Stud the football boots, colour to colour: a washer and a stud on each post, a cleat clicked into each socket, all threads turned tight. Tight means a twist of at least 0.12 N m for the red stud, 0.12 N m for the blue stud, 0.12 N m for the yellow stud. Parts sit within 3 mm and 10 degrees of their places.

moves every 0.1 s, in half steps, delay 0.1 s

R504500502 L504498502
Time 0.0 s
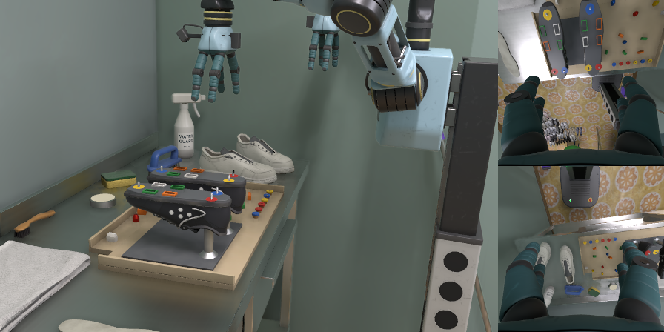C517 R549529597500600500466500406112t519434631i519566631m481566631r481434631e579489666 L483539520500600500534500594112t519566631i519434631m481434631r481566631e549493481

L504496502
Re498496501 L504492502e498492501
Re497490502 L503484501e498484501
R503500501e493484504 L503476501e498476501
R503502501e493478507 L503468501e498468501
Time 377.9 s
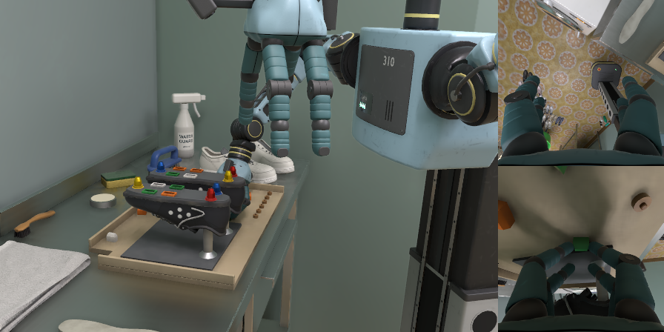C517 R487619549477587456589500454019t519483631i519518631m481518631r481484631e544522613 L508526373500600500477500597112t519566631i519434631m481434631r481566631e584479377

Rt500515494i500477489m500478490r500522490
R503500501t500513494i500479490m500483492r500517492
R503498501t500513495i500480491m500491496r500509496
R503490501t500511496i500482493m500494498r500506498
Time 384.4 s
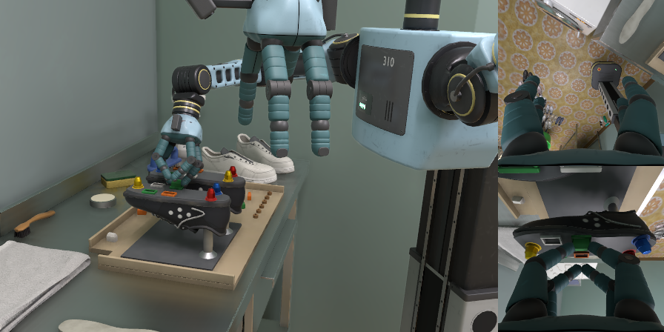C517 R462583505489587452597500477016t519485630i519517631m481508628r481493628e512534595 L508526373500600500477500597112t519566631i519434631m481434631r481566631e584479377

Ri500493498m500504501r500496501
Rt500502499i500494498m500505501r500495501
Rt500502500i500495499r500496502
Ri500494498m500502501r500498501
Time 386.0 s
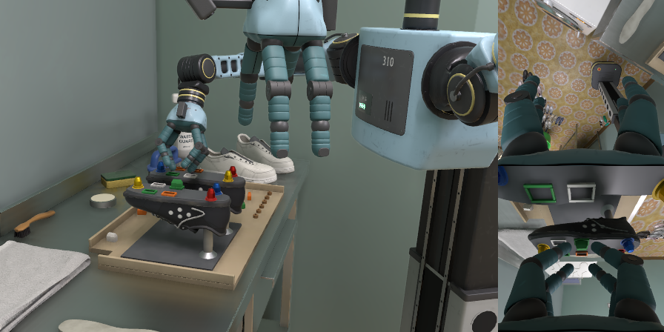C517 R465577517488587451597500477026t518479631i519522631m481520631r481480630e523528604 L508526372500600500477500597112t519566631i519434631m481434631r481566631e584479377

R528496631504512499500
R526510627508520497500
R524526621509526496500
R522546614511532495500
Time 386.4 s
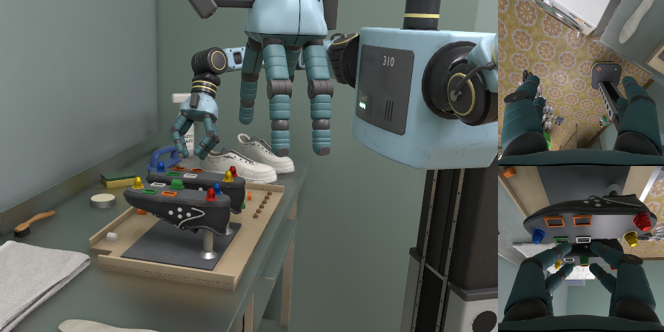C517 R469577539485588454595500470025t518479631i519521631m481521631r481480631e539521612 L508526373500600500477500597112t519566631i519434631m481434631r481566631e584479377

R520562605511534495500e561478514
R517580592511534495500
R515592579511534495500
R512602567511534495500
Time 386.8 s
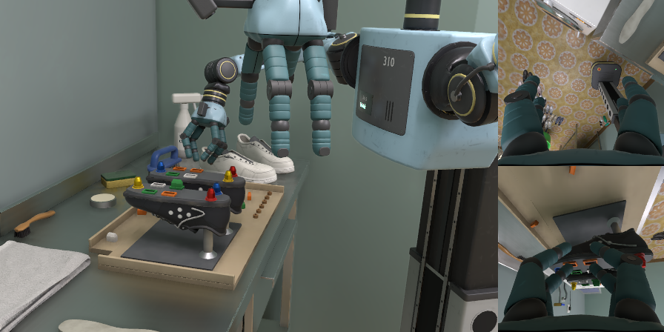C517 R472588556480591463588500452025t518479631i519521631m481521631r481480631e547518613 L508526373500600500477500597112t519566631i519434631m481434631r481566631e584480377

R512606557510534493500
R510600544508530494500
R508588533507524496500
R506572523505518497500
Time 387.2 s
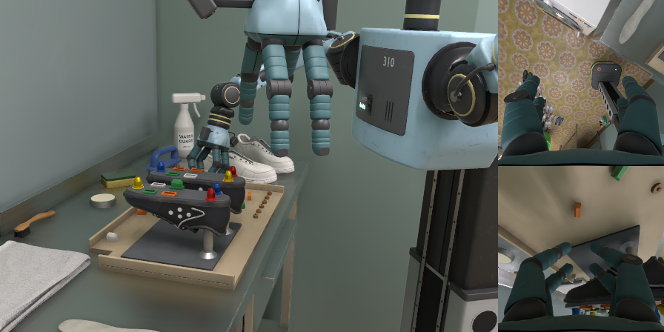C517 R473605565477593471577500437025t518479631i519521631m481521631r481480631e545519613 L508526373500600500477500597112t519566631i519434631m481434631r481566631e584480377

R504554517505512497500
R504534509503508498500
hold
hold
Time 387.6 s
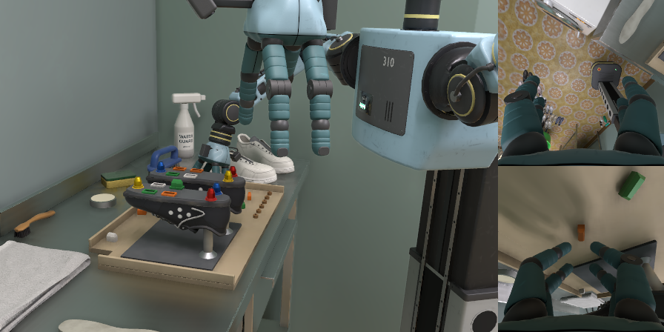C517 R474614568477594475573499431025t518479631i519521631m481521631r481480631e543521613 L508526373500600500477500597112t519566631i519434631m481434631r481566631e584480377

R503498501501500502500
R502498499
hold
hold
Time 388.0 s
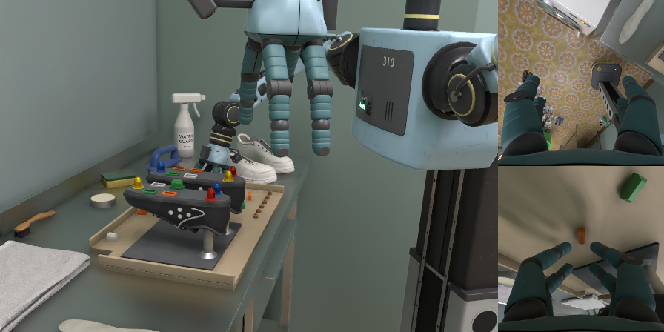C517 R474615568476594475572500431025t518479631i519521631m481521631r481480631e543521613 L508526373500600500477500597112t519566631i519434631m481434631r481566631e584480377

R503506501t500502500i500494499m500495499r500504499
R503514501t500513495i500479491m500479492r500520492
R503520501t500504499i500492498m500492498r500507498
R503522501t500514494i500479490m500479490r500521490
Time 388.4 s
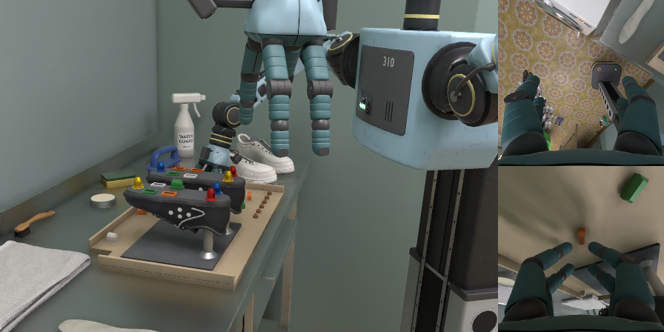C517 R474616568476594475572500431007t518486628i519510628m481510628r481489628e542522612 L508526373500600500477500597112t519566631i519434631m481434631r481566631e584480377

R503518501t500499502i500501502m500501502r500499502
R503514501t500495503i500511504m500510504r500490504
Rt500492504i500516507r500490505
R501510502i500517507m500508503
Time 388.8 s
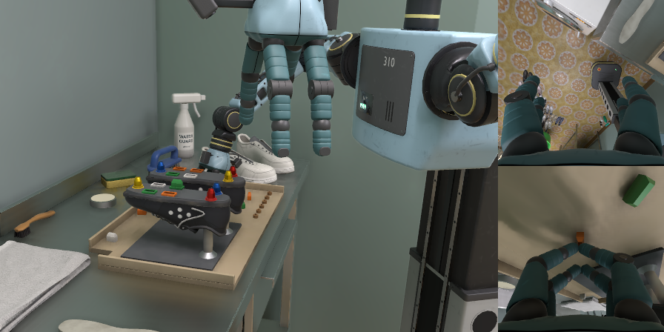C517 R474618568476594475572500431004t518486630i519506626m481511629r481488629e541522612 L508526372500600500477500597112t519566631i519434631m481434631r481566631e584479377

Ri500518506
Ri500518506
Ri500517506r500499500
Ri500507503
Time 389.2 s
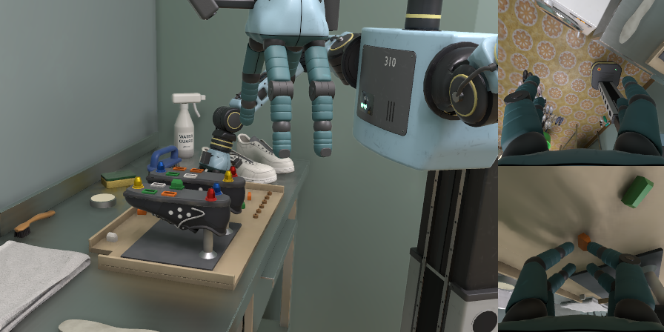C517 R474619568477594476572500431023t518483631i519522632m481517631r481484631e541523612 L508526372500600500477500597112t519566631i519434631m481434631r481566631e584480377

Ri500495499
Ri500491498
R506496501i500490497
Ri500495498
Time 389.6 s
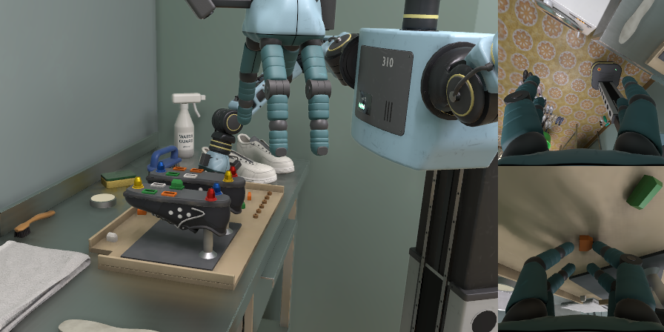C517 R474620568476594475572500431021t518483631i519520632m481517631r481483631e541523612 L508526373500600500477500597112t519566631i519434631m481434631r481566631e584480377

hold
hold
hold
R502496499
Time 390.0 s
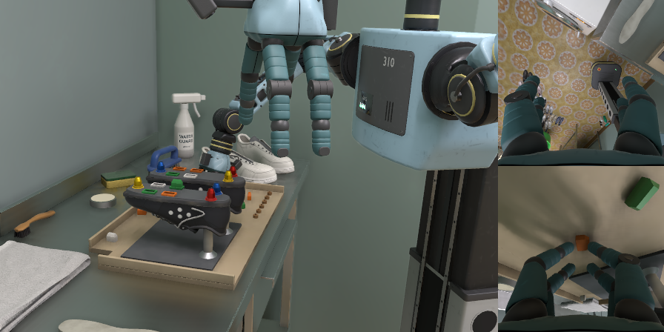C517 R474619569476594475572500431018t518483631i519517631m481517631r481483631e541523612 L508526373500600500477500597112t519566631i519434631m481434631r481566631e584480377

R504484499
R503468501500498500500
R503452501500492500500
R503438501500484500500
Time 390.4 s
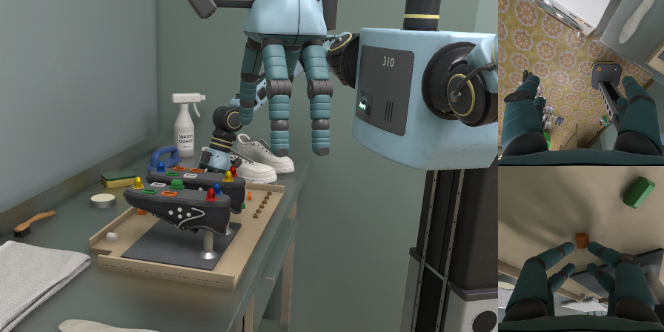C517 R474616569476594475573500431018t518483631i519517631m481517631r481483631e543521612 L508526373500600500477500597112t519566631i519434631m481434631r481566631e584480377

R501426502500472500500
R501418504500464500500
R501416504500458500500
R500416507498456501500
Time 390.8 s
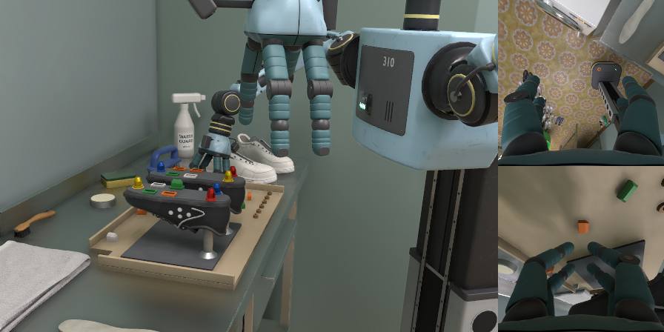C517 R474604569480594472583501444018t518483631i519517631m481517631r481483631e547517613 L508526373500600500477500597112t519566631i519434631m481434631r481566631e584480377

R502422506497458499500
R502430506499464498500e508500502
R501442504500474500500e506504501
R502454503500482500500
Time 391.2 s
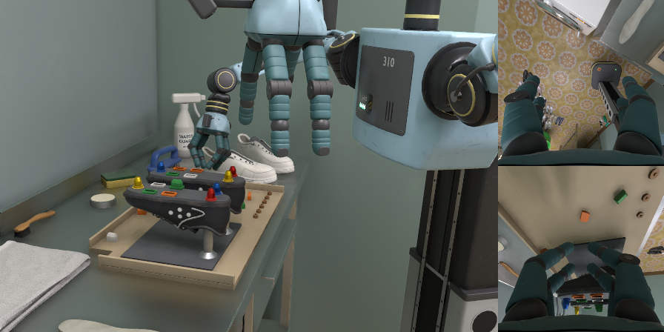C517 R474591570488594468593500464018t518483631i519517631m481517631r481483631e549516613 L508526373500600500477500597112t519566631i519434631m481434631r481566631e584479377

R502470503
hold
hold
hold
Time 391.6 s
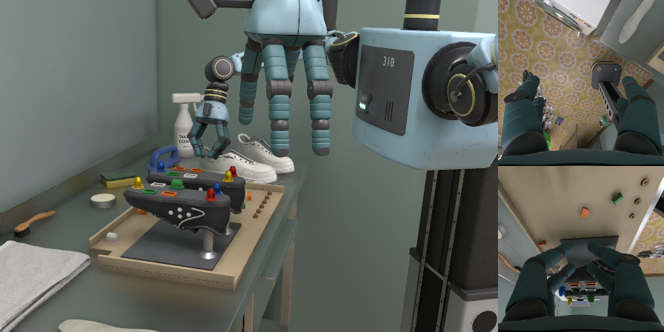C517 R474587570489594467595500470018t518483631i519517631m481517631r481483631e550516614 L508526373500600500477500597112t519566631i519434631m481434631r481566631e584479377

R502500499
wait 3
R502500499
hold
hold
R502500499
hold
hold
R504488502504500499500
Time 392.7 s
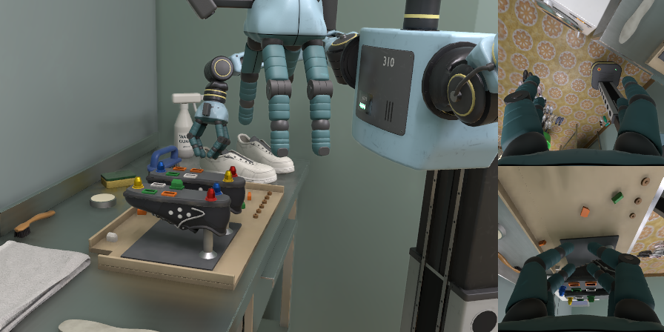C517 R474587570489594467595500470018t518483631i519517631m481517631r481483631e549516613 L508526373500600500477500597112t519566631i519434631m481434631r481566631e584479377

R506476505509500496500
R513464513517500493500
R519460521524500493500
R525462526528500491500
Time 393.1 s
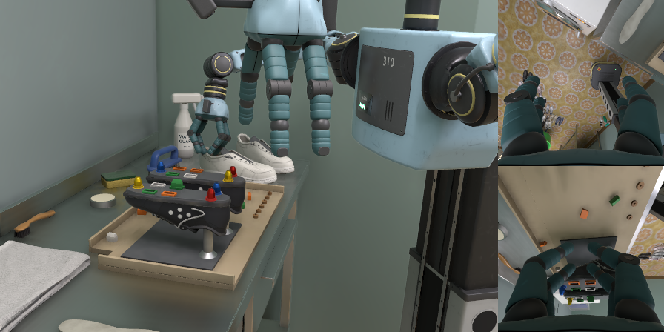C517 R475583572492596473595500470018t518483631i519517631m481517631r481483631e550516613 L508526373500600500477500597112t519566631i519434631m481434631r481566631e584479377

R527470530528500491500
R526480528522500493500
R522488526517500496500
R517494518
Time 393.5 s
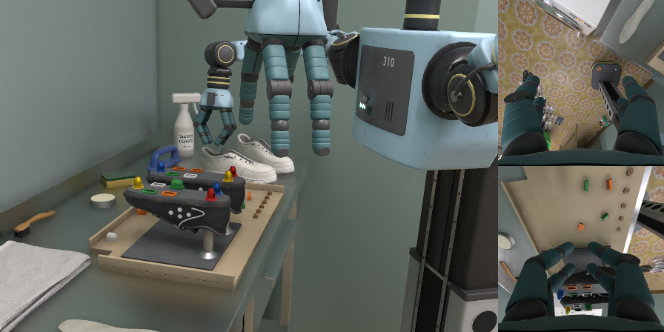C517 R479579577496599487595500469018t518483631i519517631m481517631r481483631e551515614 L508526373500600500477500597112t519566631i519434631m481434631r481566631e584479377

hold
R505498504502500499500
hold
hold
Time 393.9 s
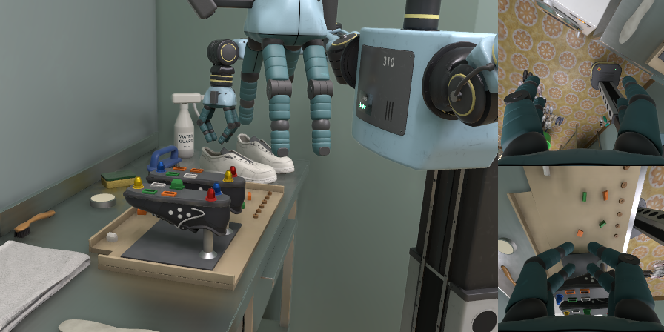C517 R480578578497599490595500469018t518483631i519517631m481517631r481483631e552514614 L508526373500600500477500597112t519566631i519434631m481434631r481566631e584479377

hold
R501510497497506499500t500495500i500506500m500506500r500494500
R498522494492516503500
R493536493486538507500
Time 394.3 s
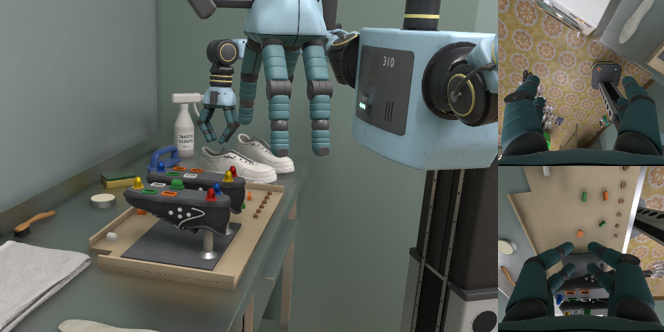C517 R480579578497599490595500468023t518480631i519519631m481519631r481481631e552514614 L508526373500600500477500597112t519566631i519434631m481434631r481566631e584479377

R490544492477558513500t500498500
R491548494472576519500
R492550496469588526500e549486501
R493550497471594532500
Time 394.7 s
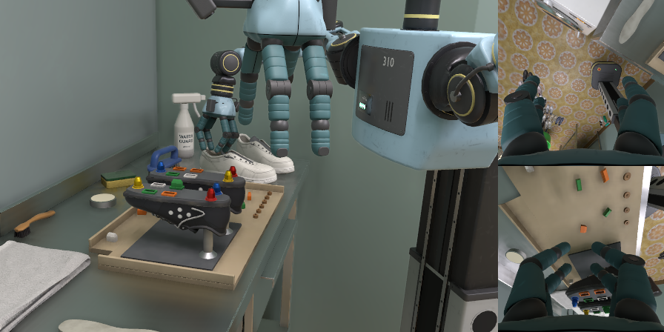C517 R478587577484597481579501438029t518477631i519523631m481522631r481477631e557512614 L508526373500600500477500597112t519566631i519434631m481434631r481566631e584479377

R495550496473598535500
R499550496478598539500
R503550491484596540500e521522503
R506550484489594544500
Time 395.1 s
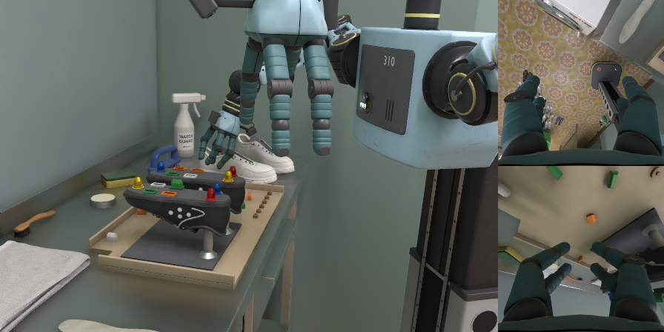C517 R476596577455588487533502406029t518477631i519523631m481523631r481477631e562511613 L508526373500600500477500597112t519566631i519434631m481434631r481566631e584479377

R503550479494594545500
R500548478501594548500
R495544479507592549500
R495542479511584545500
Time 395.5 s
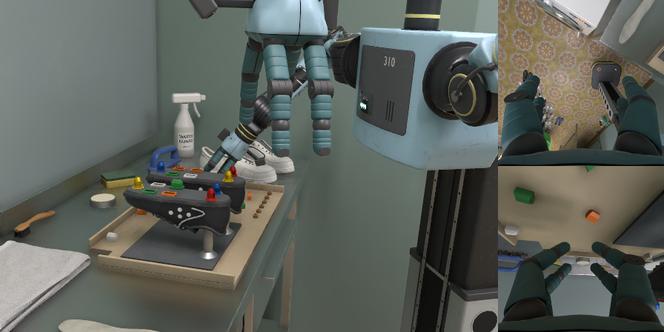C517 R477605575436576515479502402029t518477631i519523631m481523631r481477631e551523614 L508526373500600500477500597112t519566631i519434631m481434631r481566631e584479377

R495538479513572537500
R498534482512552525500
R499528484510534518500
R503518491506520508500
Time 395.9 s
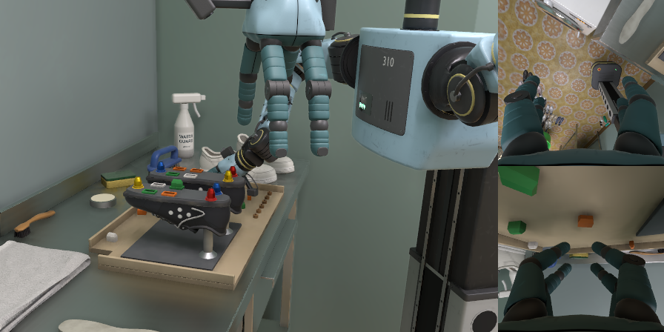C517 R475612573435561545443500418029t518477631i519523631m481523631r481477631e526532605 L507526373500600500477500597112t519566631i519434631m481434631r481566631e584479377

hold
hold
hold
R500500500
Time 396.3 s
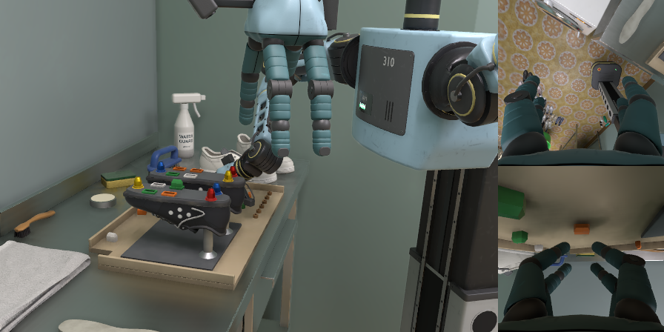C517 R476613572436558550438500421029t518477631i519523631m481523631r481477631e523533603 L508526373500600500477500597112t519566631i519434631m481434631r481566631e584479377

R500500500
R500502500
R500508500
R500514500501498502500
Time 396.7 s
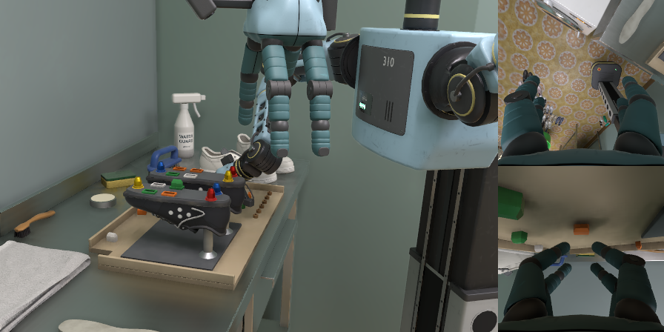C517 R475614572436559550438500421029t518477631i519523631m481523631r481477631e522534603 L508526373500600500477500597112t519566631i519434631m481434631r481566631e584479377

R502520499
R503520501
R503520501
R503516501
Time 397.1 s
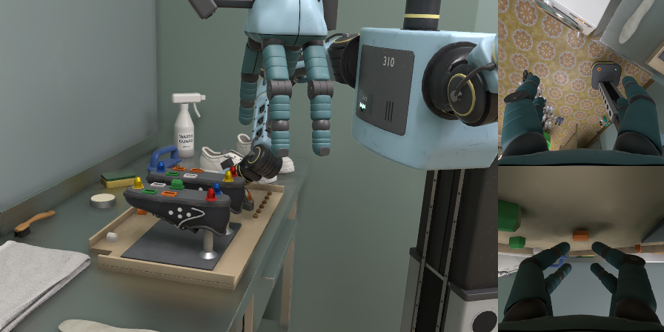C517 R475617572435558550439500421029t518477631i519523631m481523631r481477631e521535601 L508526373500600500477500597112t519566631i519434631m481434631r481566631e584479377

R503512501
hold
R503504501
hold
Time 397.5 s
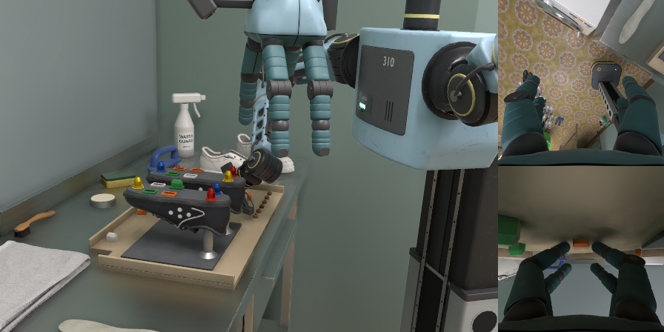C517 R475619572435558550439500421029t518477631i519523631m481523631r481477631e520536601 L508526373500600500477500597112t519566631i519434631m481434631r481566631e584479377

hold
hold
Rt500505500i500496500m500495500r500505500
hold
Rt500505500i500496500m500495500r500505500
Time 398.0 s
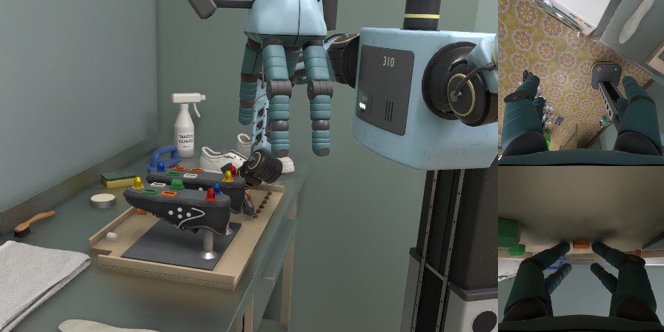C517 R475619572435558550439500421025t518480631i519521631m481521631r481479631e520536601 L508526373500600500477500597112t519566631i519434631m481434631r481566631e584479377

Rt500503499i500497499m500496499r500504499
Rt500509497i500488496m500487495r500513495
Rt500513495i500481493m500481492r500519492
Rt500511496i500483494m500485494r500515494
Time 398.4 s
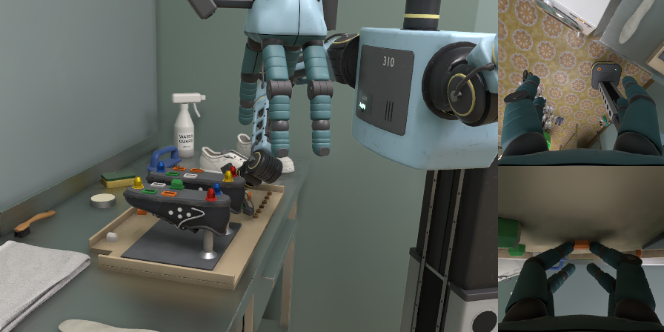C517 R475619572435558550439500421018t518484630i519518630m481511629r481488629e520536601 L508526373500600500477500597112t519566631i519434631m481434631r481566631e584479377

R501496502499502498500t500509497i500486495m500494498r500506498
R501490502t500506498i500490497m500500501r500500501
R501482502497500495500t500505499i500492498m500502501r500497501
R498482504485500481500t500503500i500494499m500504502r500496502
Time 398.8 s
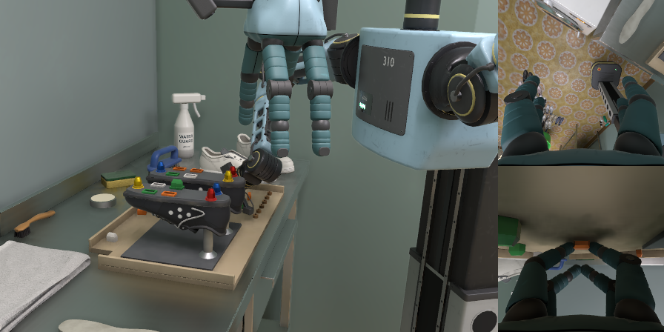C517 R475618572436559550438500421017t518484630i519518630m481507628r481493628e521535601 L508526373500600500477500597112t519566631i519434631m481434631r481566631e584479377

R496486508472500463500t500502500i500496499m500505502r500495502
R495492511456500443500i500497499m500505502r500495502
R494496509444500429500t500502499m500504501r500496501
R495498506438500426500i500498500m500503501r500497501
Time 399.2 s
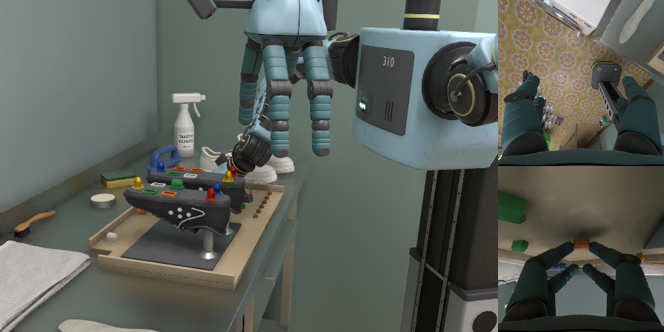C517 R475617573453579539438502421019t518483631i519519631m481512630r481488630e531528608 L508526373500600500477500597112t519566631i519434631m481434631r481566631e584479377

R491498501441500431500t500501500m500503501
R493498497451500446500r500498501
R496498498463500460500i500498499
R499498498477500477500
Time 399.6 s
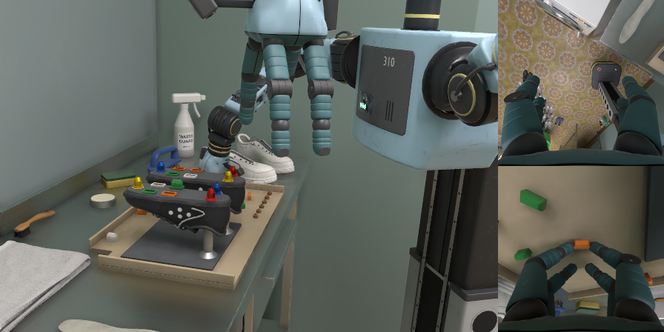C517 R475618573487599511439501421020t518483631i519519631m481514631r481485631e533526609 L508526373500600500477500597112t519566631i519434631m481434631r481566631e584479377

R502498499m500501500r500499500
Rt500501499
Rr500499500
hold
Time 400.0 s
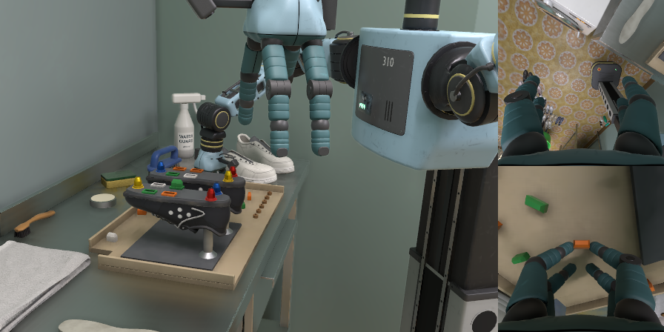C517 R475618573494600504439499421020t518483631i519519631m481515631r481485631e533526609 L508526373500600500477500597112t519566631i519434631m481434631r481566631e584479377

hold
R503508501t500503500i500494499m500496499r500504499
R503516501502500499500t500505499i500493498m500495498r500505498
R503520501i500493498m500495498r500505498
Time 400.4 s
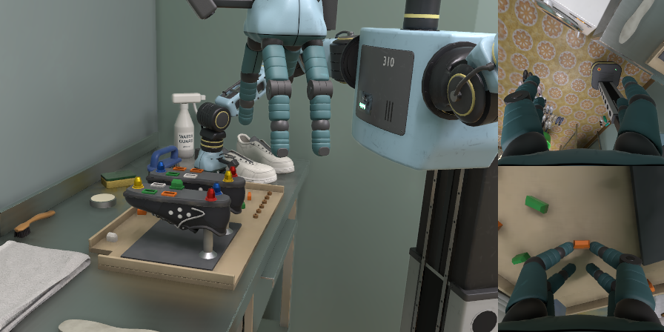C517 R475619573494600504439500421019t518483631i519518631m481514630r481486630e533526609 L508526373500600500477500597112t519566631i519434631m481434631r481566631e584479377

R503518501i500494498m500498499r500502499
R501514502t500503499i500495499m500500501r500500501
R499510503i500496499m500502501r500498501
R498506504t500502499i500497499
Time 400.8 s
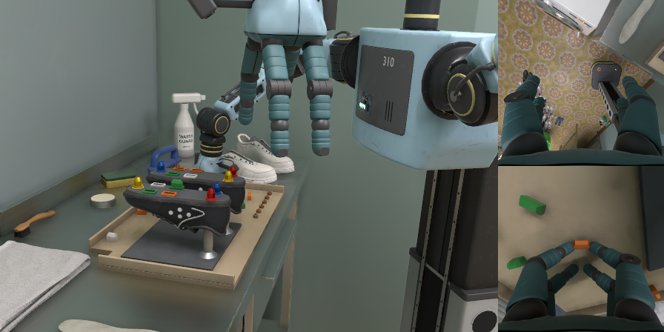C517 R475622573495600505439500421018t518484631i519518631m481511630r481488630e531527608 L508526373500600500477500597112t519566631i519434631m481434631r481566631e584479377

R498506504m500502501r500498501
R498506504i500498500
R498506504t500501500m500502501
R496504505i500499500r500498500
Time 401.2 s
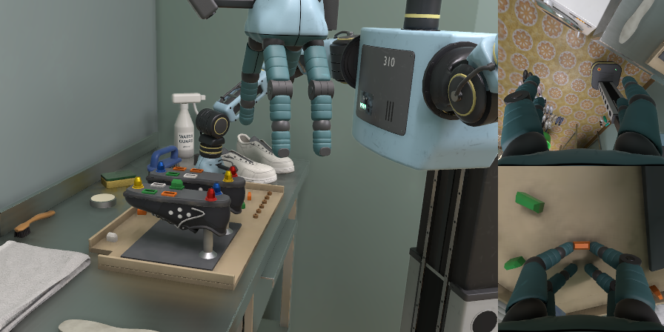C517 R474622573495600504439500421019t519483631i519518631m481513631r481486631e531527608 L508526373500600500477500597112t519566631i519434631m481434631r481566631e584479377

hold
Rm500501500
R498502504
hold
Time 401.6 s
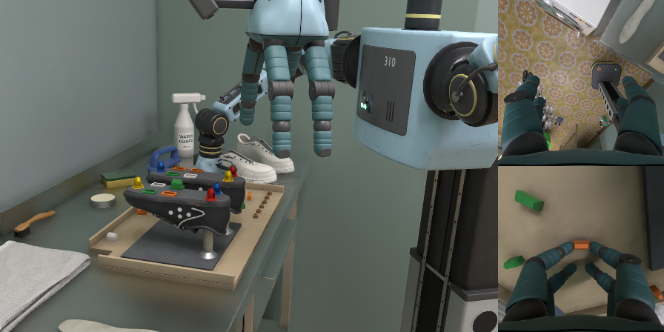C517 R474622574495600504439500421019t519483631i519518631m481514631r481485631e530527608 L508526372500600500477500597112t519566631i519434631m481434631r481566631e584479377

hold
Ri500498500
Rr500501500
Rt500501500i500499500
Rt500501500i500500499r500499500
Rt500498500i500502500m500502500r500497500
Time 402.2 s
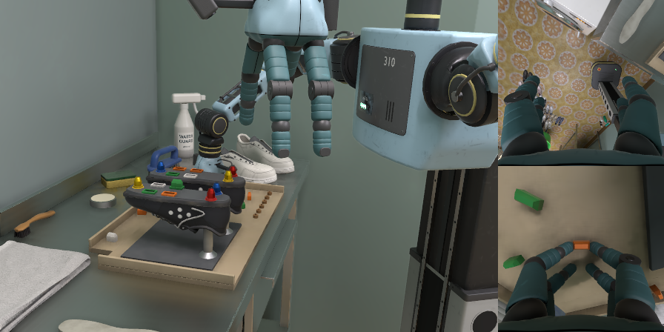C517 R474622574495600504439500421019t519483631i519519631m481515631r481485631e530527608 L508526372500600500477500597112t519566631i519434631m481434631r481566631e584479377

Rt500495500i500505500m500505500r500495500
Rt500494500m500505500r500495500
R501500502
Ri500505501
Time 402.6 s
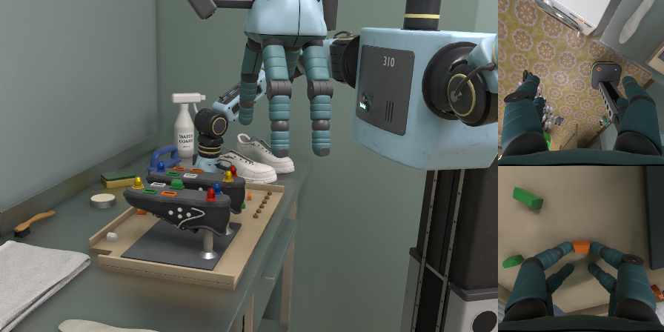C517 R474622574495600504439500421025t519480631i519521630m481519631r481480631e530527608 L508526373500600500477500597112t519566631i519434631m481434631r481566631e584479377

Rt500496501
Ri500505501
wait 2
R501486502t499498500i500503500
R502474499499494503500
